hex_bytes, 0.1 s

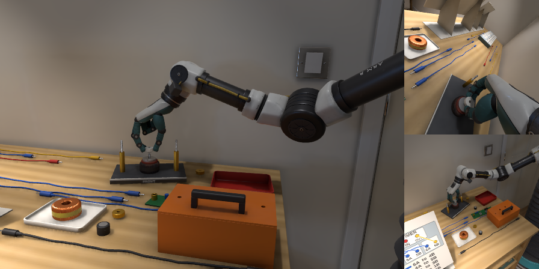R -141 233 808, 0 100 0, -100 0 7, 19, tips 15 29 124, 24 63 125, 7 64 125, -10 43 56, -22 42 51. Base. Camera 1138, 1 23 97, 100 -3 0

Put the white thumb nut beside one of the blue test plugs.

8EC7EA8448037E5750F66800800800800800800800800800800800800800800800800800800
